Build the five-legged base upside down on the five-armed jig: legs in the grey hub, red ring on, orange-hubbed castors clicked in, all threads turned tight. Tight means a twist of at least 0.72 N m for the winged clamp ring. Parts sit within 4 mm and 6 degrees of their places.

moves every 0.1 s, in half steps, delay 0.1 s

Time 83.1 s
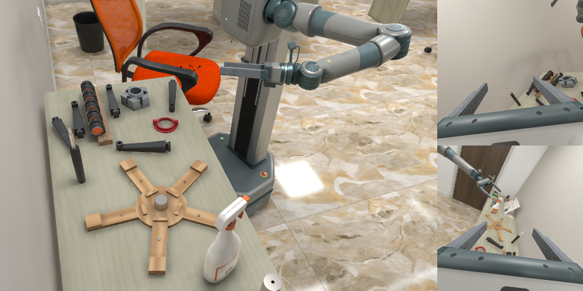C543 R461626623511531406412458476128e407668718 L521657504401507512514541590128e662639537

hold
hold
hold
B501501501
B503506502
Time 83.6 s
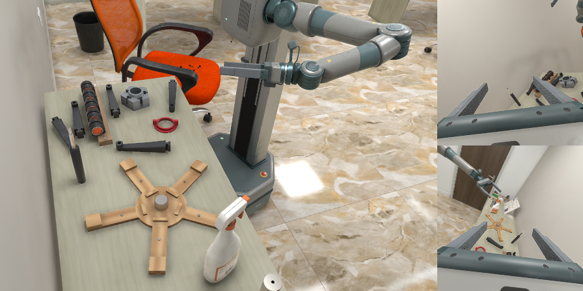C543 R461626623511531406412458476128e407668718 L521657504401507512514541590128e662638537

B507514505
B512523508
B516531512
B520539514
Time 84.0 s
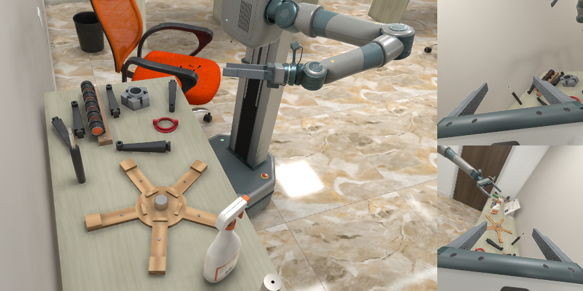C543 R463626616513530406413458475128e408668705 L525656498401507510512542590128e667639530

L505502495 B523546517
B525551519
B527555521
B529559522
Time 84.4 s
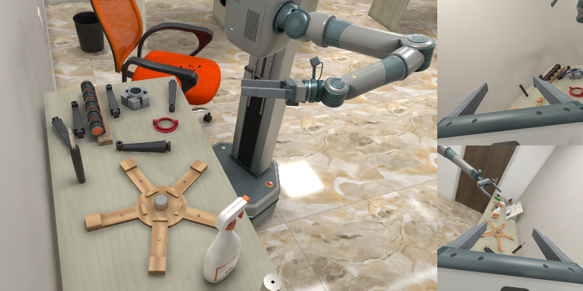C543 R470626592517531406414459471128e411668683 L538657477400507506508541591128e676639518

B531563523
B532565524
B533566524
B533566524
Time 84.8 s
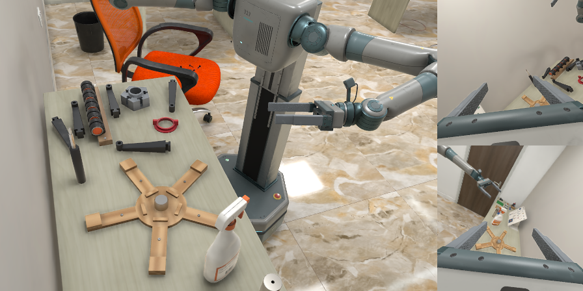C543 R485626554523531408416458465128e420668636 L561657444400507498501541591128e698639493

B532565524
B531562523
B529558522
B527554520
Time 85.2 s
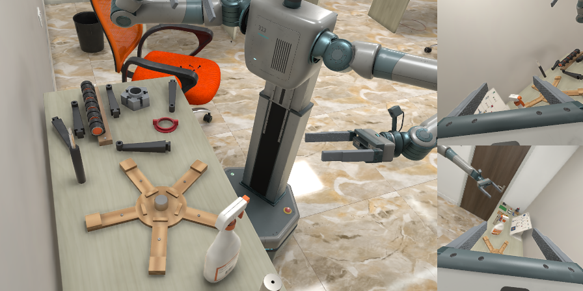C543 R502626520530531410419458459128e430668598 L584657415401507492495541591128e717638475

B524549518
B522543516
B518536514
B515529511
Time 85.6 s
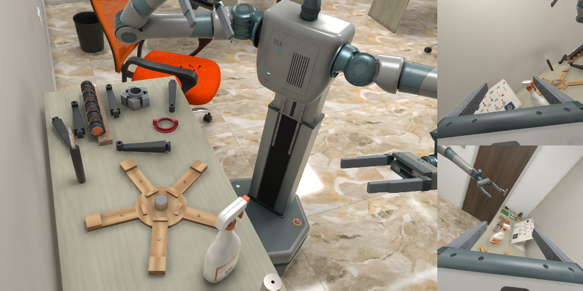C543 R515626496534531411421458455128e439668572 L603657395401507487491541591128e732638462

B510520508
B506512505
hold
hold
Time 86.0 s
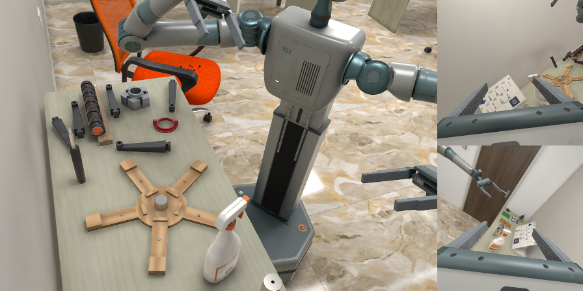C543 R520626486536531412422458453128e442668564 L611657388401507485489541590128e737638458

hold
hold
hold
hold
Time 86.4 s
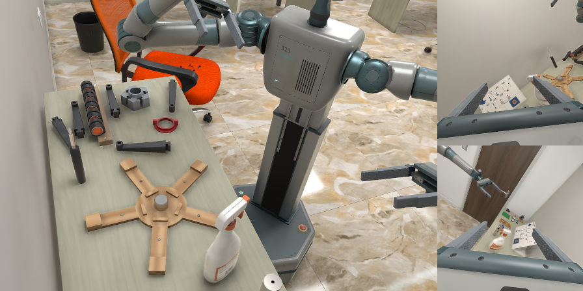C543 R520626487536531412422458453128e442668563 L610657389401507484489542590128e736639458

hold
hold
hold
hold
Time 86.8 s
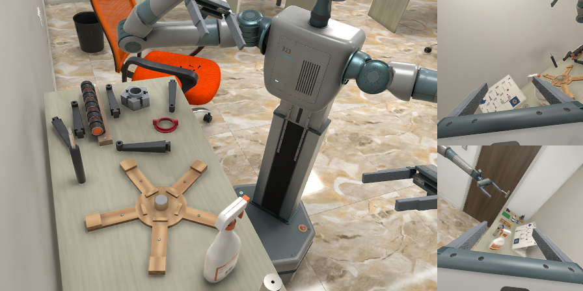C543 R520626487536531412422458453128e442668563 L610657388401507484489541590128e737639458

hold
hold
R484508509
R463522516
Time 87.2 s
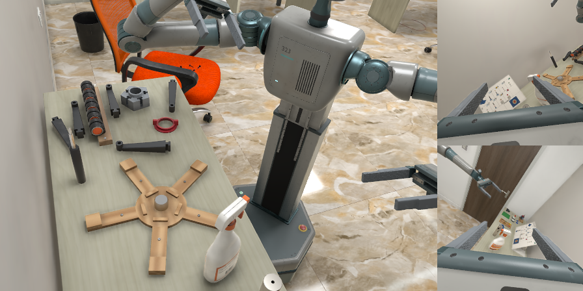C543 R520626487536531412422458453128e442668564 L610657388401507484489541590128e737639458

R434540530
R409556539
R395564548e517614615
R389568552e528616609
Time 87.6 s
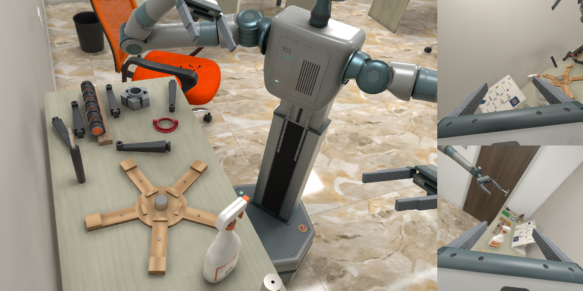C543 R512631490536531412422458453128e442677574 L610657388401507485489541590128e737639458

R388572556502508499500e536610603
R387576562504516499500e542598604
R388576569509526498500e544584604
R390576577511536496500e546574595
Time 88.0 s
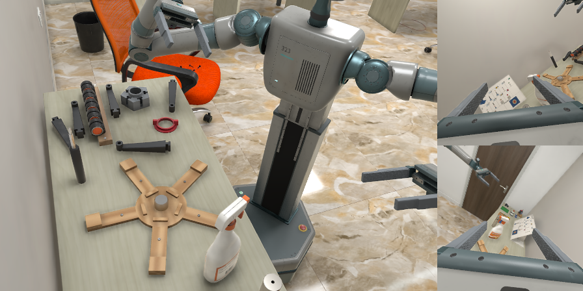C543 R492643499533531411420460456128e449698596 L610657388401507484489541590128e737639458

R392576584514542493500
R395576591514546493500
R400576596514546491500
R404574603514546491500
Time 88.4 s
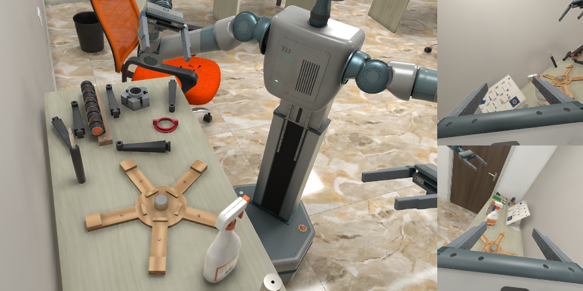C543 R475655512514536408411465472128e457710608 L610657389401507485489541590128e736639458

R411572609515546489500
R416572614513546489500
R423570620511548488500e570554570
R427570623511548488500e583542601
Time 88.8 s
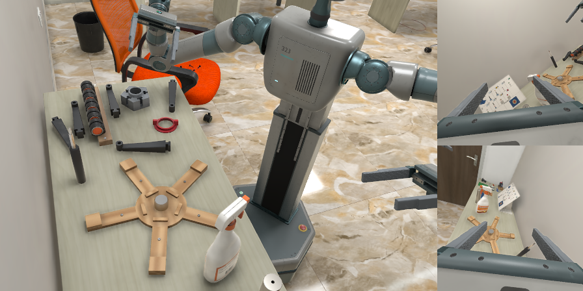C543 R461667529495541409405471493128e467721616 L610657389401507485489541590128e736639458

R430570625509548488500e594530616
R432570628509546486500e600524618
R433570628507546485500e599528597
R435570629507546485500e602522591
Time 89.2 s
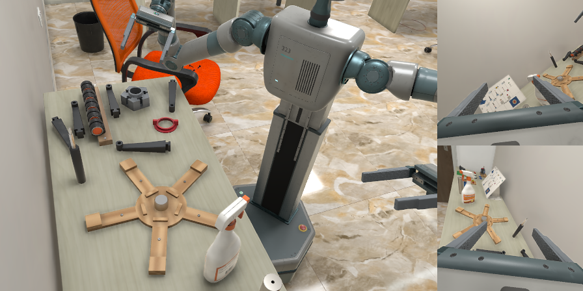C543 R450678548476547415404478516128e482726633 L610657389401507485489541590128e736639458

R438570627507546485500e598526574
R442572628506546485500e598528557
R448576630504546484500e605524559
R451578630503546486500e605524551
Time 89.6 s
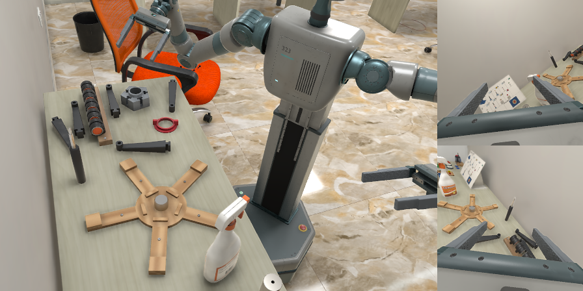C543 R440689568460552424409485538128e498731644 L610657389401507484489541590128e736639458

R456586627503546486500
R462592619501546486500
R470608604499546485500
R475622589500546484500
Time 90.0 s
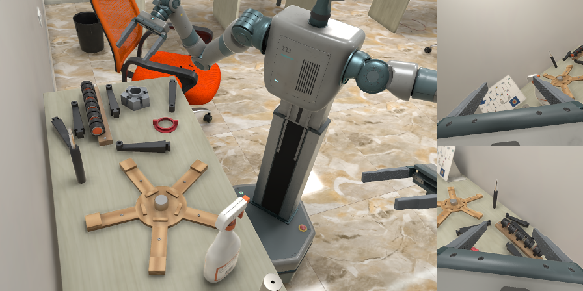C543 R433703587447556436420491559128e514737648 L610657389401507484489541590128e736639458

R479632571499546485500
R485640556499544485500
R488642542498534489500
R493642529498524491500e591558435
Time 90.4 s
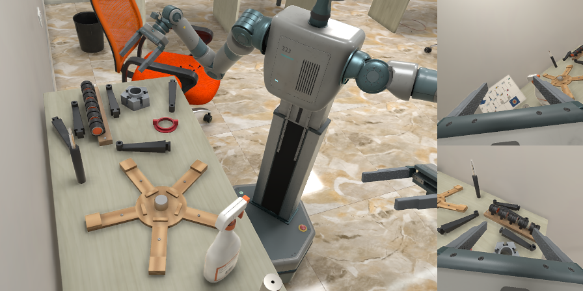C543 R430723598438560450436498577128e530747641 L610657389401507484489541590128e736639458

R496632519e580548438
R499618512e568538446
R498594508
R499570504
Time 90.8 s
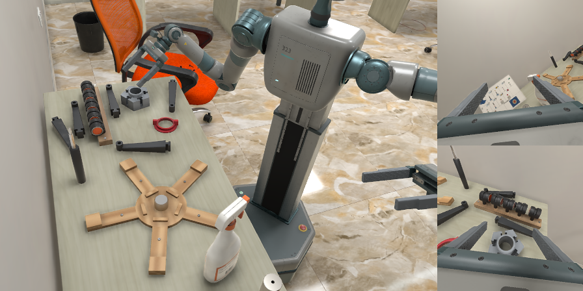C543 R429744601436561454442500581128e541754632 L610657389401507484489541590128e736639458

R499542504
hold
hold
hold
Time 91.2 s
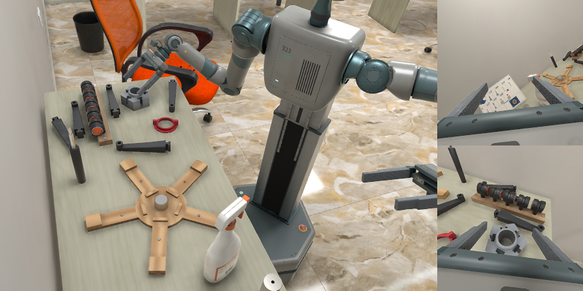C543 R429751601436562454442500582128e544755630 L610657389401507484489541590128e736639458

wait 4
R501500504
hold
hold
hold
R500514502
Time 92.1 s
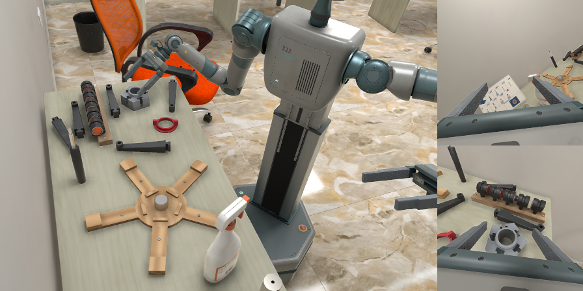C543 R430751602436562454442500582128e544755630 L610657389401507484489541590128e736639458

R499528504
R500548502
R499560504
R500564502
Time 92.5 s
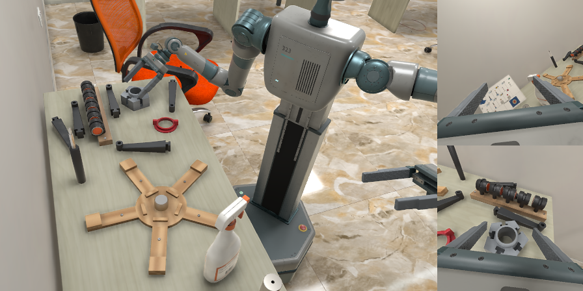C543 R429756602436562454442500582128e546755629 L610657389401507484489541590128e736639458

R500562502
R500548502e518512473
R500536502e513510478
R500520502e507508485
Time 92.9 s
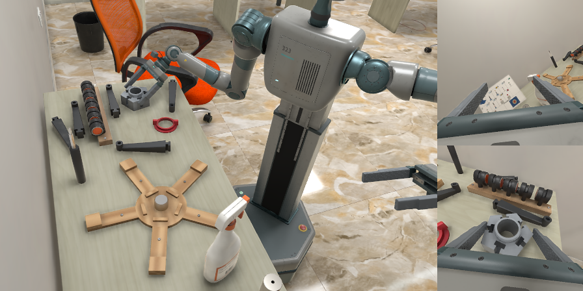C543 R429765602436562454442500582128e550757625 L610657389401507484489541590128e736639458

Re504504493
R500504502
R500502502502500500460
R500502502502500500460
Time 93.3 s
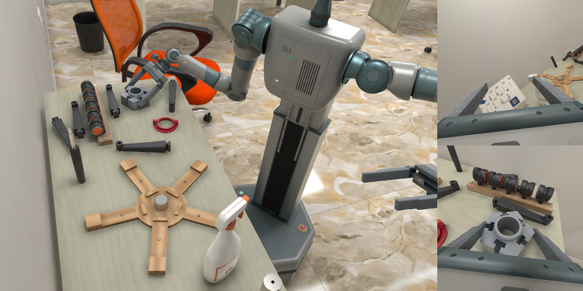C543 R429767602436562455442500582122e550758624 L610657389401507484489541590128e736639458

R500500502500500500460
R500502502500500500490
R500498502500500500490
R500480502500496500490
R502456500500490500500
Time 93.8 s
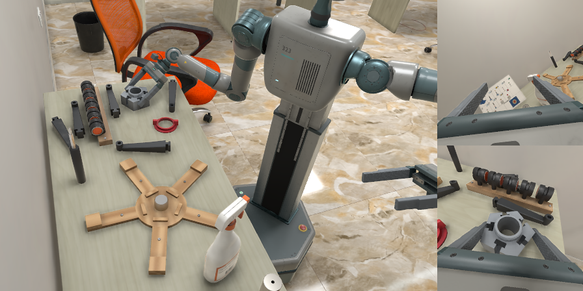C543 R429766602436562454442500581122e550758624 L610657389401507484489541590128e736639458

R502418499500478500500
R506386493500466500500
R507366485500458500500e416440598
R510356476500452500500e401434592
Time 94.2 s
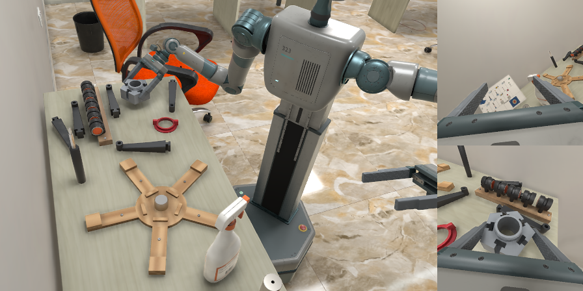C543 R430752600443562446431500572122e542751636 L610657389401507484489541590128e736639458

R512358464500452500500e395430581
R514362448500450500500
R517376426498450500500
R520392404498450500500
